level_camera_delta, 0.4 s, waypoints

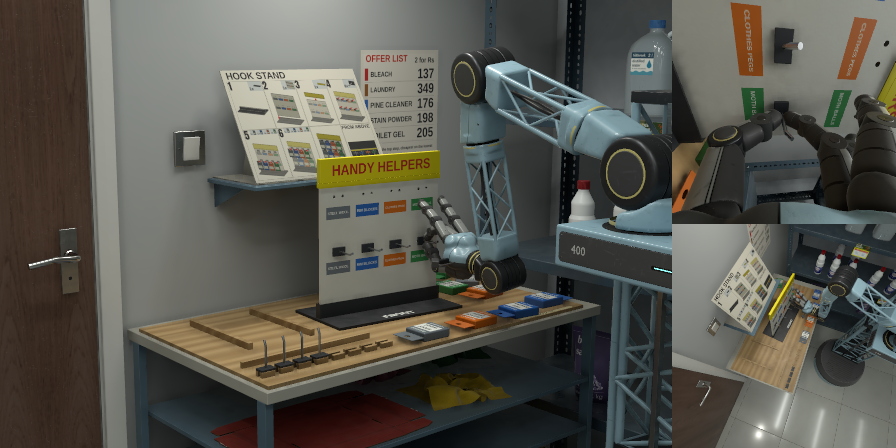R 239 479 2468, -54 -12 84, 6 -99 -10, 0, tips 0 -15 175, 30 100 175, 0 8 178, -30 104 173. Base. Camera 658, 0 17 98, 100 0 0

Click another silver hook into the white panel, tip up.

R487500519500500500500t500508497i500500500m500487494r500503498
